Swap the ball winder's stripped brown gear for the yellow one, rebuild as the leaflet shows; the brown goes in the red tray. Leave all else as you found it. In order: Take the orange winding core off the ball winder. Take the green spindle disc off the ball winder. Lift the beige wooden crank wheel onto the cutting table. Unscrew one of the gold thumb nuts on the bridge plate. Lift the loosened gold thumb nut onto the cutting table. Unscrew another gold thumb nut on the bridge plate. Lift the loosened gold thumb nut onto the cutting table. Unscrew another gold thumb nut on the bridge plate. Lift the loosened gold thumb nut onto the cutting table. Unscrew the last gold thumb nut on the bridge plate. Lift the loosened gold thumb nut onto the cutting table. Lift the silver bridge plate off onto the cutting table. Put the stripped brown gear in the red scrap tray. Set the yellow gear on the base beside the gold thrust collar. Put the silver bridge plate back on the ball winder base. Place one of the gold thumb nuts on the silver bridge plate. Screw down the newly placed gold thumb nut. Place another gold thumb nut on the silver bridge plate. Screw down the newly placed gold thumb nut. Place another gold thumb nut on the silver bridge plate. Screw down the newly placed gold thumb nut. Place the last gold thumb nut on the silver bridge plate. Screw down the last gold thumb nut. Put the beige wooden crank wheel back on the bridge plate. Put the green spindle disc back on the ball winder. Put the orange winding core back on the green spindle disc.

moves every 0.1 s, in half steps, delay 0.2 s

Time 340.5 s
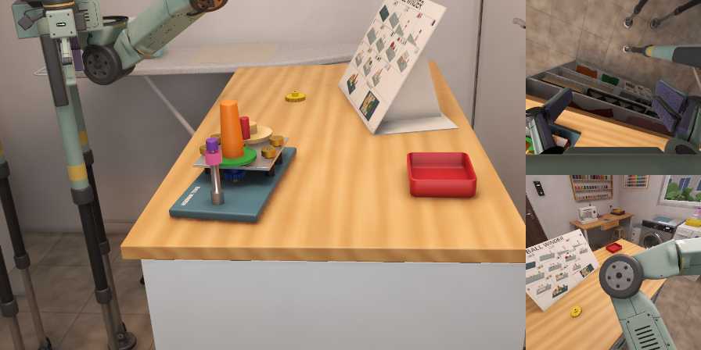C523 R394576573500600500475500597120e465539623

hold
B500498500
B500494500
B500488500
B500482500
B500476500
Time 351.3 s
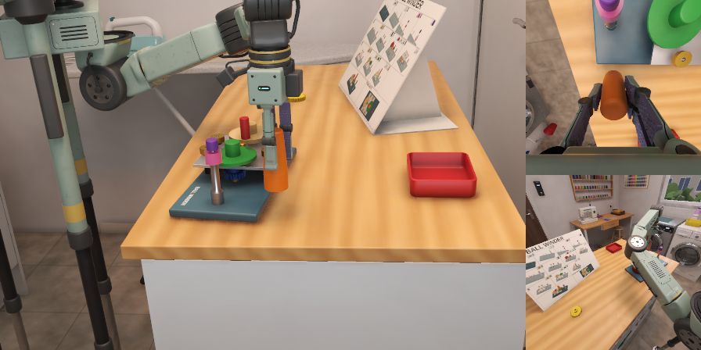C523 R502592478499600501525499597036e488554565

R509536487
R503522497
R500514500
R500506500
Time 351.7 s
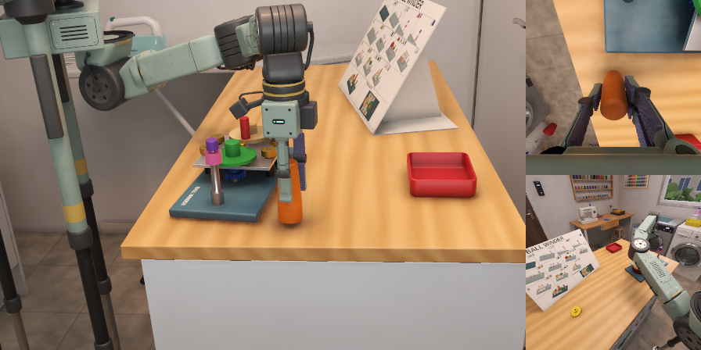C523 R506601472500600500525500597036e487560558

R500504500500500500520
hold
hold
hold
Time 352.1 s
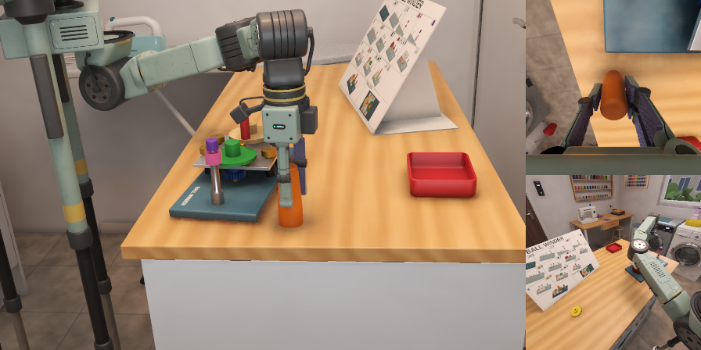C523 R505603472500600500525500597037e487561558

hold
hold
hold
hold
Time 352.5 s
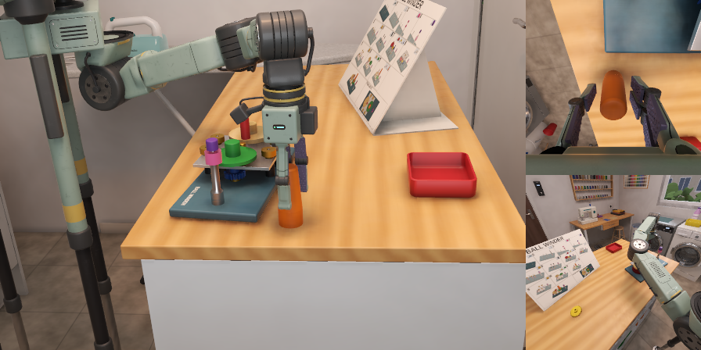C523 R506603472500600500525500597056e488561558

R500482500
R500460500500500500486
R499430502
R496412505
R485414521
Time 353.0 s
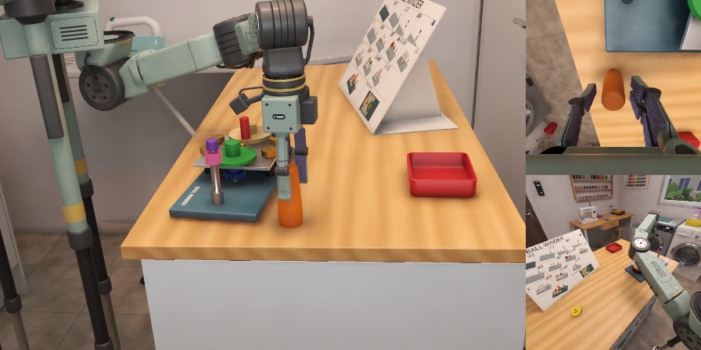C523 R506597472500600500525500597054e487559558

R469432545
R456462570
R445490585
R442506592
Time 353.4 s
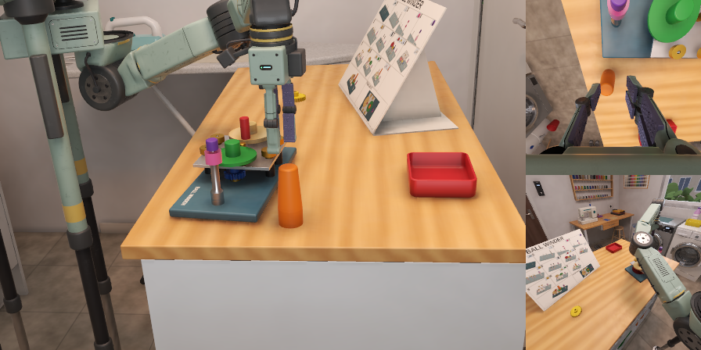C523 R501581478500600500525500597042e484550560

R440508591
R440514591
R445520585
R461542561
